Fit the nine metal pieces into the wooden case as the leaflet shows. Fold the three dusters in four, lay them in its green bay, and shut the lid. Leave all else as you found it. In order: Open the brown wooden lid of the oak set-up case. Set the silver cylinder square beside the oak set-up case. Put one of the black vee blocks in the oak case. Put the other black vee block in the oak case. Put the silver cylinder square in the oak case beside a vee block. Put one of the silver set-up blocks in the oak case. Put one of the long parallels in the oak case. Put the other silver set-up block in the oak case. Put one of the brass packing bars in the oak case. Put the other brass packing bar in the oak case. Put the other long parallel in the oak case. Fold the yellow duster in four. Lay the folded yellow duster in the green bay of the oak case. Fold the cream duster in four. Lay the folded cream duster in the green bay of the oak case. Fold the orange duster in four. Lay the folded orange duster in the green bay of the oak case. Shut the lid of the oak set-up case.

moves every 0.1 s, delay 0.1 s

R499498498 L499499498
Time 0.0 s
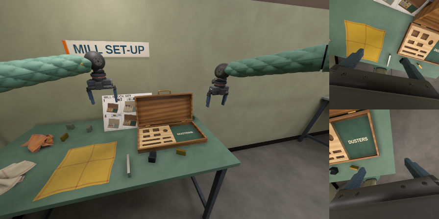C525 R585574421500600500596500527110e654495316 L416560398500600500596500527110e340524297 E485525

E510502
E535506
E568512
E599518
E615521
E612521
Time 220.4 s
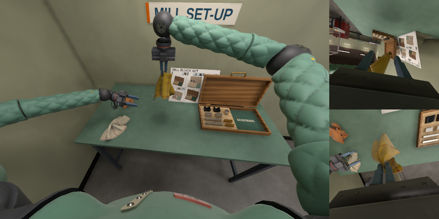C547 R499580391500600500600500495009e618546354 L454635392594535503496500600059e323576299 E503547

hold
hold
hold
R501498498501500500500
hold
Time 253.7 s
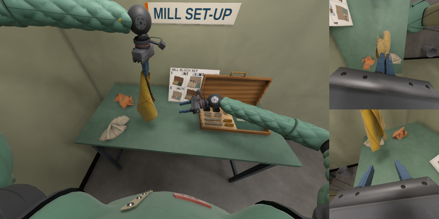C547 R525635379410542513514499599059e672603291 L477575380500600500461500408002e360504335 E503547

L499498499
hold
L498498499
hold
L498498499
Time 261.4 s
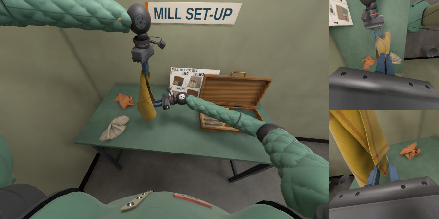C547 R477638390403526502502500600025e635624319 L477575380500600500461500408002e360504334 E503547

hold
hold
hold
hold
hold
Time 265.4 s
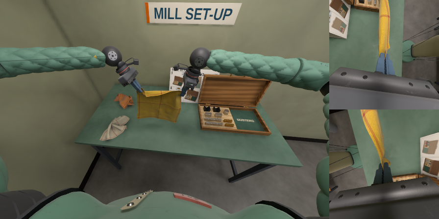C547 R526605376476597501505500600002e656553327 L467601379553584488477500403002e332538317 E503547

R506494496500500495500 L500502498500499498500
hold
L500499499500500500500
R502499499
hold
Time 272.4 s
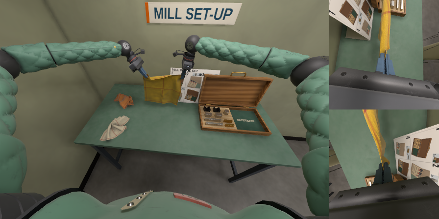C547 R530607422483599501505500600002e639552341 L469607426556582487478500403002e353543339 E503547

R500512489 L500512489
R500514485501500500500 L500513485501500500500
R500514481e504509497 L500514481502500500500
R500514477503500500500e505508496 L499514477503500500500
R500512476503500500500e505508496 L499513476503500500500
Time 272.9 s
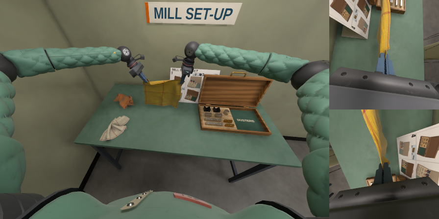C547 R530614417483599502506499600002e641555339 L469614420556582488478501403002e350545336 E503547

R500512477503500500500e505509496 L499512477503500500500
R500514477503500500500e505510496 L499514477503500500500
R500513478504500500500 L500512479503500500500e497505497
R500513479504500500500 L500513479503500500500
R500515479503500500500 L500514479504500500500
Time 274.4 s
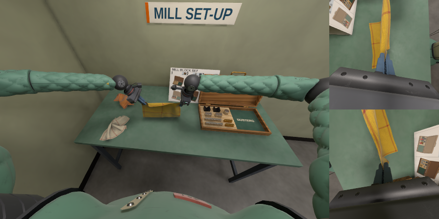C547 R528638386484596521506479598002e654565329 L467638389557582504477520405002e335551321 E503547

R500516480504500500500 L500516480504500500500
R500516480504500500500 L500516480504499500500
R500516480504500500500 L500516480504499500500
R500517480504500500500 L500516480504500500500e499505499
R500517480504500499500 L499516480504500500500
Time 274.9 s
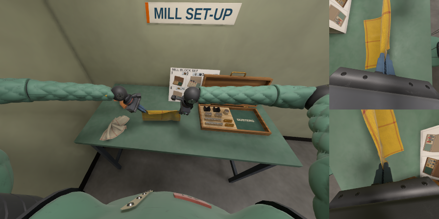C547 R527647376484595528506473596002e656571326 L467647379557581510478527406002e332555318 E503547

R500516480504500499500 L499516481504500501500
R499517480504500500500 L499517480504500500500
R500516481504500500500 L500516480504500500500
R500518480504500500500 L500517480505500500500
R500516481504500500500e499513497 L500517481505500500500
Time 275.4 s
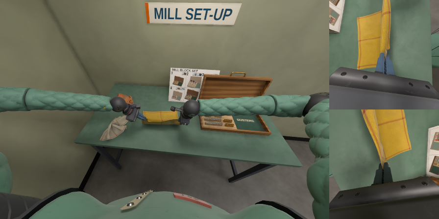C547 R527656367485593534506466594002e656579324 L466656370558580516478533408002e329560314 E503547

R500517480505500500500e499514497 L500517480504500500500
R500517481505500500500 L500517480504500500500
R499517481504500500500 L500516481504500500500e500516496
R500516481504500500500 L500516481504500500500e498516494
R500517481504500500500 L500516481505500500500e496522489
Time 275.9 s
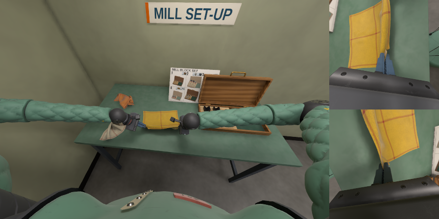C547 R526665357485590541506459591002e656587322 L466665361558579521478540411002e327568310 E503547

R500518481505500500500 L499518481505500500500e496528485
R499517481504500499500 L499517481504500500500e496530483
R500515482504500499500 L500515483504500500500e496528483
R500512486503500500500 L500512486504499500500e498525485
R501509489503500500500 L500509489e499518489
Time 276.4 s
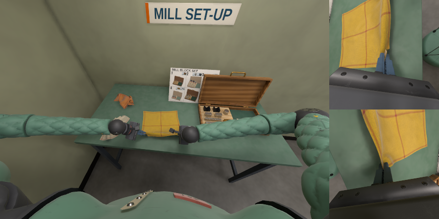C547 R526674349486587548505452588002e655596319 L465674352558577527478547415002e324581301 E503547

R501507492 L500507492502500500500e500513493
R501503496 L501502496e501507498
hold
hold
hold
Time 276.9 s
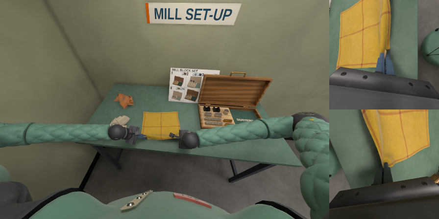C547 R526678346486586550505450587002e655599318 L465678349558576529478549416002e323587296 E503547

hold
hold
L502499499
hold
hold
L501499498
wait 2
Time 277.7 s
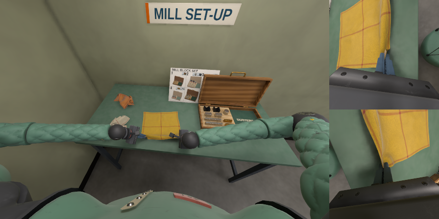C547 R526678346486586550505450587002e655599318 L465678349558576529478549416002e323587296 E503547

L501499499
R501499499500500500520 L501499499500500500520
hold
hold
hold
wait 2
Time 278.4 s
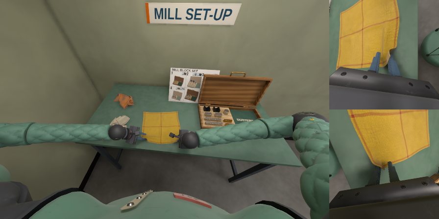C547 R526678346486586550505450587022e655599318 L465678349558576529478549416022e323587296 E503547

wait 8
R501494496 L499494498
R502487493500500501504 L496489496500500500503e496497494
R503479490 L492483494e493496487
R503474488500500500506 L490479493500500500506e491494484
R502477490497505499500 L491478496500503503500e494488494
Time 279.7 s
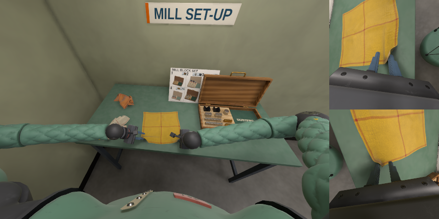C547 R526672343485586550506450587028e656597317 L463673347558576529478549416028e321586292 E503547

R501483494494510499503 L495481499499506506500e500487507
R500487498492513499500 L499485503499508508500
R499489498491513499500 L501488504499509510503
R499488498490513499500 L501488504499510510500
R499488497491513499504 L501487504499510510500
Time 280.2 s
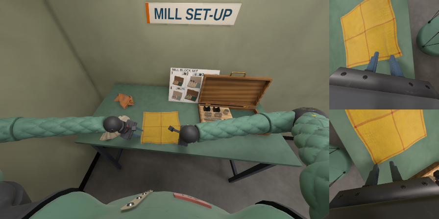C547 R526664341496591541521461590031e654595321 L461665349551583522462544419031e320580294 E503547

R498487496491513499500 L501487503499509510500
R498488496491514499503 L502487503499509510504
R498488498491514499500e488498511 L501487504499509510500
R497490498491513499500e488498511 L501488505499509510500
R496490499491513499500 L501487505499510510500
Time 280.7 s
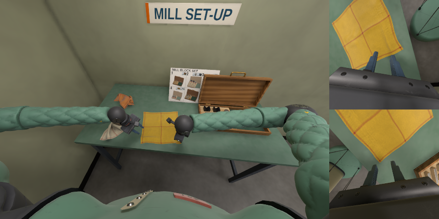C547 R525658340505597525542475587038e648596327 L461660351539591512442535426035e324576303 E503547

R495492499492514499504 L502488504498510510504
R492493501495515501500 L502488505499509511500
R490495502497515502500 L502489506499509510500e516491526
R488498503498515503500 L505490509499510509500e518491528
R486499504499516503503 L509491513500511508504
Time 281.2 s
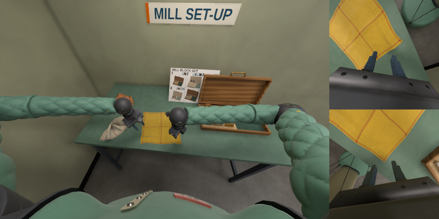C547 R521655341509599513563485576042e642598330 L461654354524597505425521437039e331572314 E503547

R485500505499516502500 L514496519500512506500
R484499506499516502500 L519499525501512505500
R484500505499516503500 L522501528501513504500
R485501505499516503503 L523502528501513504504e532499534
R485500504499516503500 L523502528501513504500e533497533
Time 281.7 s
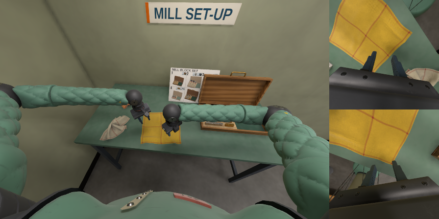C547 R512656344507599508583490555048e634604333 L469653366515599501412514455047e342570328 E503547

R486500504499516503500 L523502528501513504500
R485500504499515503500 L523501527501513503500
R484500505499516502504 L523501528501513503504
R484500505499516502500e486509504 L522501528501513504500
R485500505499515503500 L522502528501513504500
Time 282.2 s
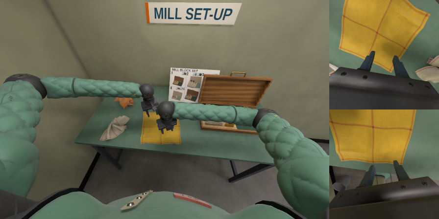C547 R504657346505600504596494529052e627611334 L480655381508600499403508477051e358569343 E503547

R485500506499516503500 L523502528501513504500
R485500505499516503500 L523501528501512504503
R486500503499514502500 L521500525501511503500e533498520
R489500503499512502503 L517500521501510502500
R491499502500508502500 L512500515501508502500
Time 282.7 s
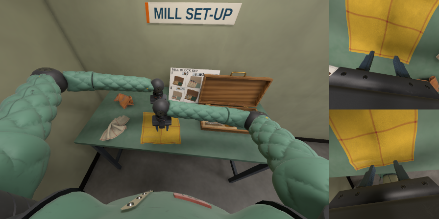C547 R496657349501600500600499502052e620616334 L491657395502600499400502499054e374568354 E503547

R494499501500506501500 L509500510501505502500
L505499504501502501500
hold
hold
hold
hold
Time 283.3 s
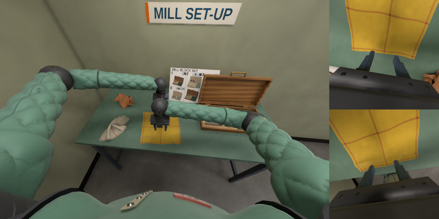C547 R494657350500600500600500495055e617618335 L494657399500600500400500505054e380567357 E503547

hold
R500502499 L500503499
R500506498 L500507499500499500500
R500512497500499500500 L500512498
R501517496500498500500 L500516497500498500500
R501521495500497501500 L499522496500497500500
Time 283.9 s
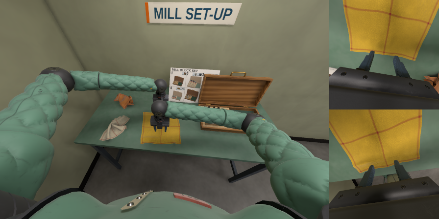C547 R494661349500600500600500496055e617620334 L494661399500600500400500504054e380569357 E503547

R500524495501497501500e502506495 L499524497501496500500
R500526495500496500500 L499526497501497500500
R501526496500497500500 L499526497500497500500
R501523497 L499523498
R501520498 L500520498e508513501
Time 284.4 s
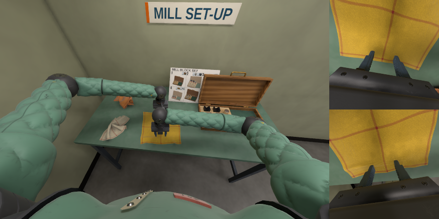C547 R494674348500600500600500502055e618624331 L493674398500600500400500498054e381576356 E503547

R500514498 L501514498e508508502
R500509499 L501509499
R500504499
L500500499
hold
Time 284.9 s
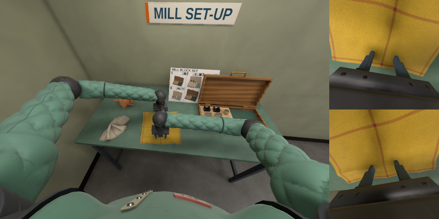C547 R494681347499600500600501502055e618627329 L493681398500600500400500498054e382580356 E503547

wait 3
R501499499 L501499499
R501500499 L501500499
R501501499 L500501499
R500502499 L500502499
R500502499 L500502499
R500502499 L501502498
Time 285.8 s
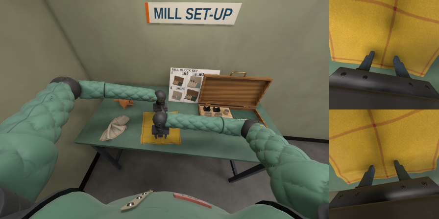C547 R494681348499600500600501502055e618627328 L493682398500600500400500498054e382580356 E503547

R501502499 L501501499
R501502499500499500497 L501502499
R501502499500500500496
R501502499500500500509
R500502499500500500497 L500501499500500500495
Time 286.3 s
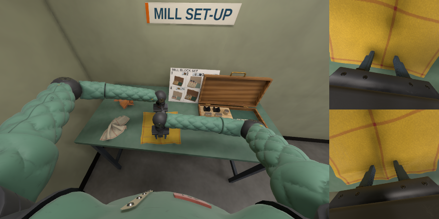C547 R494682348500600500600500502052e618627329 L493682398500600500400500498054e383581356 E503547

hold
hold
hold
R501501499
hold
R501502499500500500495 L500501498500500500494
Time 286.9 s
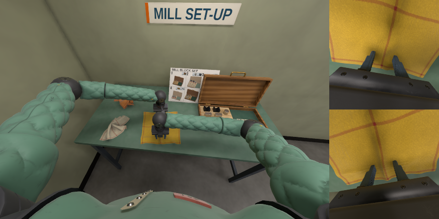C547 R494682348500600500600500502049e618627329 L493682398500600500400500498049e383581356 E503547

hold
R501501498
hold
R501501499500500500495 L500502498500500500496
R501502499
L500501498
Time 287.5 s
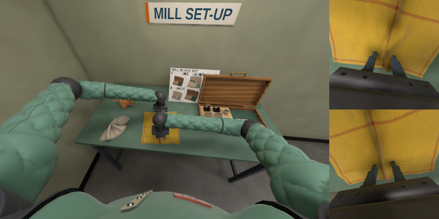C547 R494682348500600500600500502039e618627329 L493682398500600500400500498040e383581356 E503547

hold
R501501499500500500495 L501501499500500500494
hold
hold
R500502499 L500502498
R500502499500500500495 L500501498500499500495
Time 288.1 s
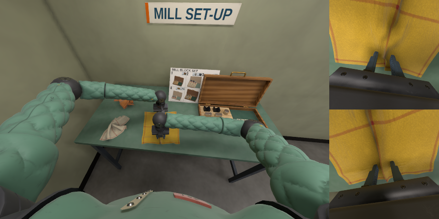C547 R494682348500600500600500502035e618627329 L493682398500600500400500498034e383581356 E503547

hold
L500501499500500500500
L500502499
R501501498500501500494 L500502499500500500494
L500501499
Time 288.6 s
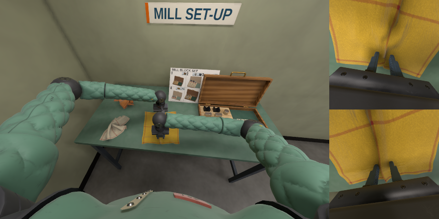C547 R493682348500600500600500502025e618627329 L493682398500600500400500498024e383581356 E503547

R501502499500500500500
hold
R501502499500500500495 L500501498500500500495
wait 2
R501501498 L501502499
R501501498500500500494 L501502499500500500494
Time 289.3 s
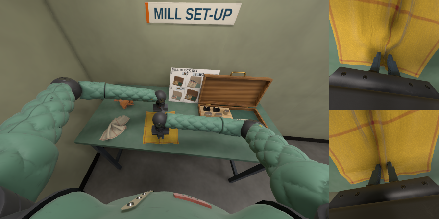C547 R494682348500600500600500502020e618627329 L493682398500600500400500498019e383581356 E503547

L500501498
R501502499 L500501498
hold
R501502499500500500496 L500501499500500500495
hold
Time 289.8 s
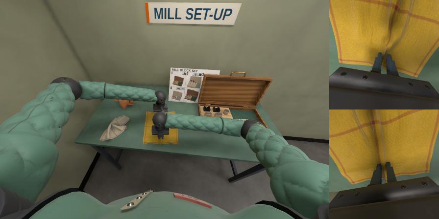C547 R494682348500600500600500502014e618627328 L493682398500600500400500498014e383581356 E503547

L501502499
R500501499
R500501499500500500494 L500501498500500500497
R501502499
L500501499500500500504
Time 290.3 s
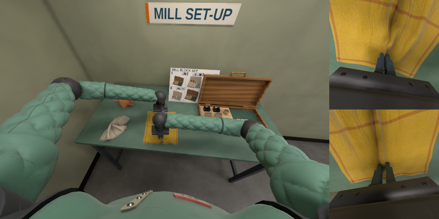C547 R494682348500600500600500502011e618627329 L493682398500600500400500498003e383581356 E503547

hold
R501502499500500500495 L501502499500500500495
hold
R501501499 L500501498
hold
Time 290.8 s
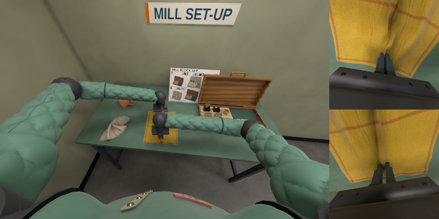C547 R494682348500600500600500502011e618627329 L493682399500600500400500498002e383581356 E503547

R501502498
hold
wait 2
R501498499 L500498499
R501494498 L500493499
R501487498 L501486499
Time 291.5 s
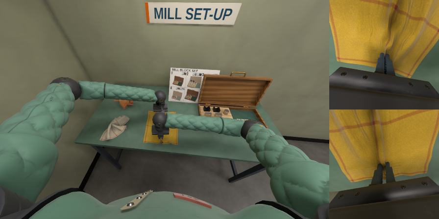C547 R494681348500600500600500502010e618627328 L493682398500600500400500498002e382581356 E503547

R500481498 L501480499
R500476499 L501476499
R500473498 L501473499
R501472498 L501471498
R500472499 L500472499
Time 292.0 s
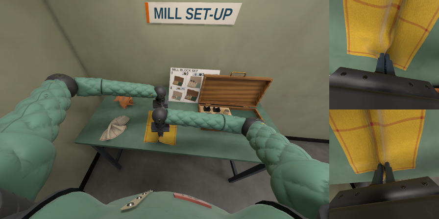C547 R494671347500600500600500502009e618624330 L493671398500600500400500498002e380576356 E503547

R501471499e499487510 L500471500e501487502
R500472498 L500471499e502487503
R501472498 L501471499e503489503
R501472499 L501471499e501489502
R501472498 L501471499
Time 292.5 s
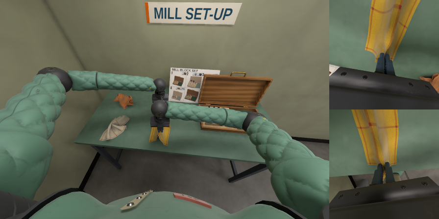C547 R494657347500600500600500502009e618618334 L493657398500600500400500498002e378569356 E503547

R500472498e499478513 L501472499
R500474498e502469516 L501475499
R500478499e501473513 L500478499499500501500
R501485498 L500484499
R501489498 L501488499
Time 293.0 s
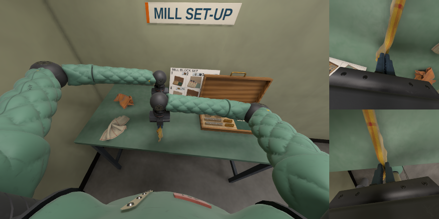C547 R494645347500600500600500502009e618608340 L493645398500600500400500498002e377562356 E503547

R501493499
L501497499
hold
hold
hold
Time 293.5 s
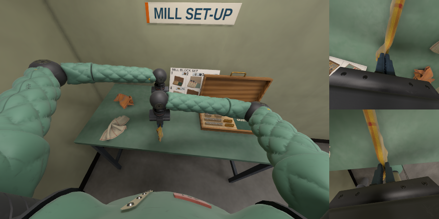C547 R494643347500600500600500502009e618606341 L493643398500600499400500498002e377561356 E503547

hold
hold
hold
hold
hold
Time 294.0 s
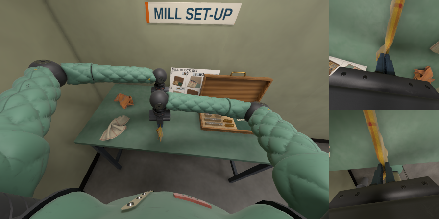C547 R494643347500600500600500502009e618606341 L493643398500600499400500498002e377561356 E503547

hold
hold
hold
hold
hold
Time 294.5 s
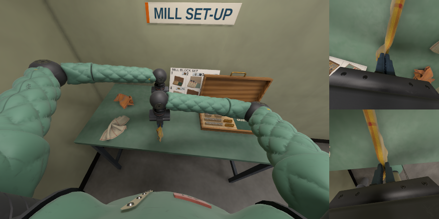C547 R494643347500600500600500502009e618606341 L493643398500600499400500498002e377561356 E503547

hold
hold
hold
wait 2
L501498498
R501499497500501500500 L501499496
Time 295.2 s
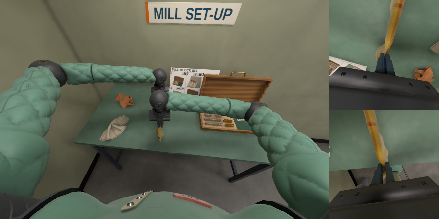C547 R494643347500600500600500502009e618606341 L493643398500600499400500498002e377561356 E503547

R500499494 L502499494501501500500
R500500491500501500500 L503500491
R500501488500501500500 L503501489500502500500
R500502485500502500500 L504502487500502500500
R499503483500503500500 L505503484500503500500
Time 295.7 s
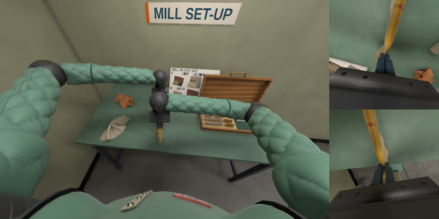C547 R494643344500600500600500501009e617607341 L493643395500600500400500499002e377561356 E503547

R499503482500503500500e500494503 L505503483500503500500
R499502483500503500500e502484507 L505503483500503500500
R500501483500503500500e501488505 L505502484500503500500
R500502482500503500500 L505502483500503500500
R500503482499503500500 L505502483500502500500
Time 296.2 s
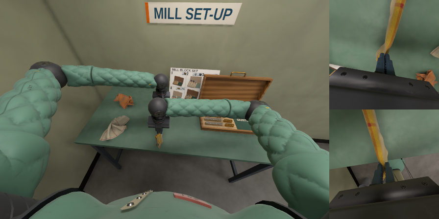C547 R493645336500600500600500495009e617605342 L495645388500600500400500505002e377563356 E503547

R499502483 L505502483500502500500
R499502484500502500500 L504502486500503500500
R500502487500502500500 L503502488
R500501489500502500500 L503501490501502500500
R501501492 L503501493
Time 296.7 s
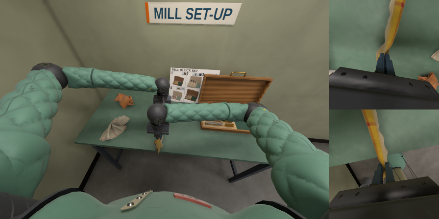C547 R492647329500600500600500491009e615608341 L497647380500600500400500509002e377564356 E503547

R502502495 L504502496
R504505497 L505504498e506504503
R507508498 L507507498e511504505
R510510498 L510510498
R514511497500500502500 L514512498500500502500
